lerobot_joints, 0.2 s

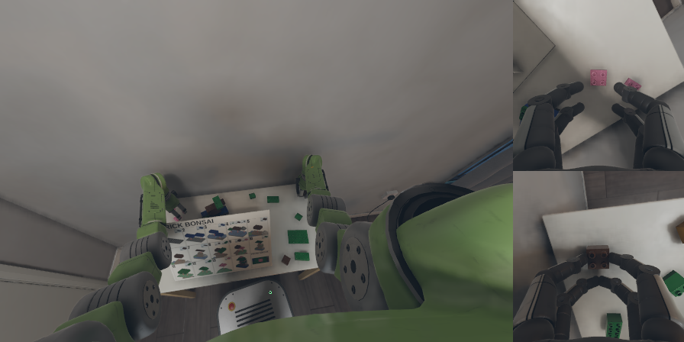R joints 25 23 16 35 154 87 -37, 518 -404 22, 0 0 -100, -97 23 0, 25, tips 18 -20 146, 18 20 147, -18 5 141, -18 -5 141. L joints 6 28 7 45 151 97 4, 581 250 57, 0 0 -100, 77 64 0, 43, tips 18 30 146, 18 -30 146, -18 -30 146, -18 30 146. Torso joints 833. Base. Camera 105 -22 911, 57 -17 -81, -29 -96 0
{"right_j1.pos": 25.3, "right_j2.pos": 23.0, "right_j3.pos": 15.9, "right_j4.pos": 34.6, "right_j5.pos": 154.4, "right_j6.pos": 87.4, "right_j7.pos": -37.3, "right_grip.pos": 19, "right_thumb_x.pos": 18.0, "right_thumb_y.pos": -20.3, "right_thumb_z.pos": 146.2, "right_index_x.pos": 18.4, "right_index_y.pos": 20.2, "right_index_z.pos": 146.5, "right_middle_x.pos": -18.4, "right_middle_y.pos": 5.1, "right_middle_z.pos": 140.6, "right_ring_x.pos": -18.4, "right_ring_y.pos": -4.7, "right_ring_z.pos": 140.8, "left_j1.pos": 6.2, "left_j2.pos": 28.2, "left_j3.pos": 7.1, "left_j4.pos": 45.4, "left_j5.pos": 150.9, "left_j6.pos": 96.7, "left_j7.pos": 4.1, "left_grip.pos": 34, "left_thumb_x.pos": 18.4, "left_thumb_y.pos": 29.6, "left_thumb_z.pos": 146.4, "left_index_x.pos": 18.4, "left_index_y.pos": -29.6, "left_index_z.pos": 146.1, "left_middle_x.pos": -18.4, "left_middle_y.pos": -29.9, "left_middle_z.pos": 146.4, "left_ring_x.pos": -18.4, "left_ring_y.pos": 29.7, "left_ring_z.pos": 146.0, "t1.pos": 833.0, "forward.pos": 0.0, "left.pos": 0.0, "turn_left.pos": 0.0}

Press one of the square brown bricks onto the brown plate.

{"right_j1.pos": 25.2, "right_j2.pos": 23.1, "right_j3.pos": 15.9, "right_j4.pos": 34.6, "right_j5.pos": 154.4, "right_j6.pos": 87.4, "right_j7.pos": -37.3, "right_grip.pos": 8, "right_thumb_x.pos": 17.9, "right_thumb_y.pos": 10.7, "right_thumb_z.pos": 130.2, "right_index_x.pos": 20.4, "right_index_y.pos": -22.7, "right_index_z.pos": 120.5, "right_middle_x.pos": -18.4, "right_middle_y.pos": -18.7, "right_middle_z.pos": 125.2, "right_ring_x.pos": -18.4, "right_ring_y.pos": 19.6, "right_ring_z.pos": 125.0, "left_j1.pos": 6.2, "left_j2.pos": 28.2, "left_j3.pos": 7.1, "left_j4.pos": 45.4, "left_j5.pos": 150.9, "left_j6.pos": 96.7, "left_j7.pos": 4.2, "left_grip.pos": 34, "left_thumb_x.pos": 18.4, "left_thumb_y.pos": 29.6, "left_thumb_z.pos": 145.9, "left_index_x.pos": 18.4, "left_index_y.pos": -29.4, "left_index_z.pos": 146.1, "left_middle_x.pos": -18.4, "left_middle_y.pos": -30.1, "left_middle_z.pos": 146.5, "left_ring_x.pos": -18.4, "left_ring_y.pos": 29.4, "left_ring_z.pos": 146.1, "t1.pos": 833.1, "forward.pos": -0.2, "left.pos": -0.1, "turn_left.pos": 0.0}
